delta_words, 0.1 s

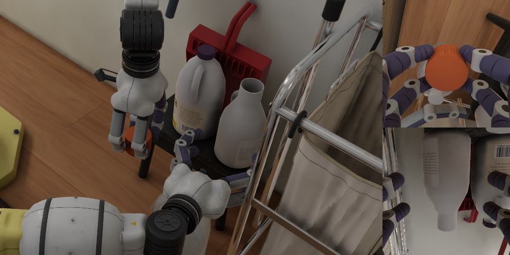R 169 886 788, 43 22 88, -90 0 44, 139, tips 30 -82 235, 29 82 235, -29 82 235, -29 -82 235. L -52 885 826, 0 100 0, 31 0 95, 39, tips 30 33 234, 29 -32 234, -29 -30 234, -29 31 234. Camera 1308, 7 71 70, 100 -10 0

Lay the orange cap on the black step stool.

R left 1 up 17 away 1 tipaway 0 open 1t500500500i500500500m500500500r500500500 L right 0 tipaway 0 close 15t500482494i501528490m501527490r501473490
